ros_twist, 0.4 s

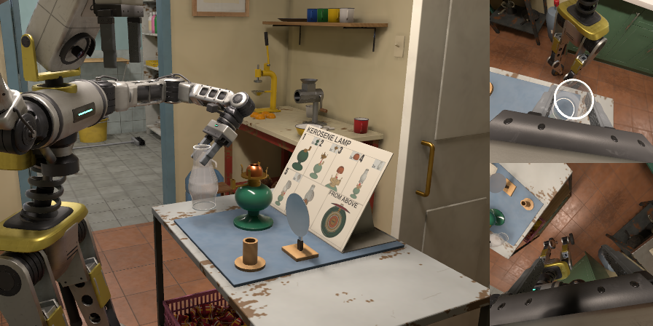R 316 -252 545, 0 0 -100, 0 -100 0, 110. L 333 269 217, -55 -41 -73, -60 80 1, 54. Base. Camera 671 -1155 618, -14 95 -27, 99 14 1

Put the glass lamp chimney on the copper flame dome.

right_twist: {linear: {x: 0.000, y: 0.000, z: 0.000}, angular: {x: 0.00, y: 0.00, z: 0.00}}
right_gripper: {position: 0.110}
left_twist: {linear: {x: 0.069, y: 0.001, z: 0.252}, angular: {x: 0.08, y: -0.08, z: 1.02}}
left_gripper: {position: 0.040}
cmd_vel: {linear: {x: 0.000, y: 0.000}, angular: {z: 0.000}}
